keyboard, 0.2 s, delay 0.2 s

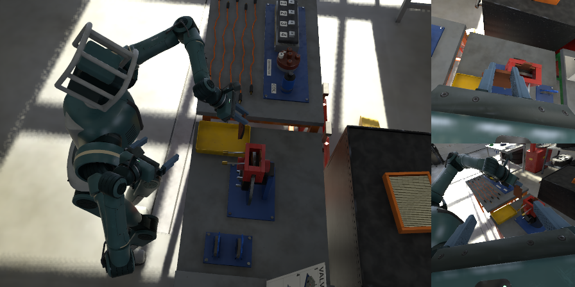R -113 1173 737, 54 34 77, 83 -8 -55, 110. L 173 1336 989, 74 67 -6, -8 1 -100, 29. Base. Camera 1742, 4 84 55, 100 -5 0

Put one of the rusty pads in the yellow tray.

L> a19 f27 w26 j4 x29
